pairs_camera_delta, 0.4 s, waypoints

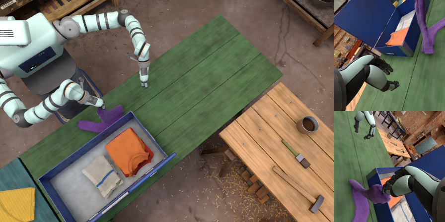R -333 -23 1292, -2 31 95, 95 29 -8, 0, tips 12 32 105, 17 41 105, 3 39 106. L -124 -157 1393, -2 31 95, -14 -94 30, 28, tips 13 -19 104, 18 -60 106, 4 -60 106. Base. Camera 1470, 2 -31 -95

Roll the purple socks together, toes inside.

R: position x=-20 y=+5 z=+14 rotation rx=+0.2 ry=-1.4 rz=-3.1 thumb thumb_x=+3 thumb_y=+23 thumb_z=-11 index index_x=-1 index_y=-15 index_z=-7 middle middle_x=+1 middle_y=-7 middle_z=-4 | L: position x=+0 y=+0 z=+0 rotation rx=+0.0 ry=+0.1 rz=+0.0 grip=+1 thumb thumb_x=+0 thumb_y=+0 thumb_z=+0 index index_x=+0 index_y=+0 index_z=+0 | base forward=+0 left=+0 turn_left=+0.0
